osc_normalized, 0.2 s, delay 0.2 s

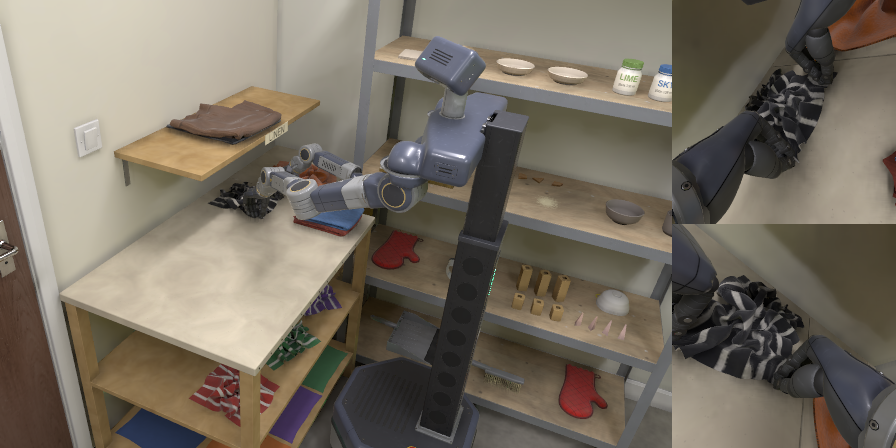R 679 -241 817, 5 0 -100, 100 -7 5, 0, tips 15 38 126, 21 48 125, 4 48 126, -12 47 122, -28 49 110. L 668 -84 816, 3 -2 -100, -85 53 -4, 0, tips 15 -35 126, 21 -46 124, 4 -49 126, -12 -47 122, -28 -50 109. Base. Camera -242 1466 1837, 32 -80 -50, -91 -41 7

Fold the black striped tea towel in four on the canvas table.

[0.000, 0.000, 0.000, 0.000, 0.000, 0.000, 1.00, 0.023, 0.147, -0.091, -0.012, -0.080, -0.046, 0.006, -0.045, -0.030, 0.000, 0.000, 0.000, 0.000, 0.000, 0.000, 0.000, 0.000, 0.000, 0.000, 0.000, 0.000, 1.00, 0.022, -0.144, -0.079, -0.013, 0.077, -0.043, 0.007, 0.046, -0.031, 0.000, 0.000, 0.000, 0.000, 0.000, 0.000, 0.000, 0.000, 0.000]
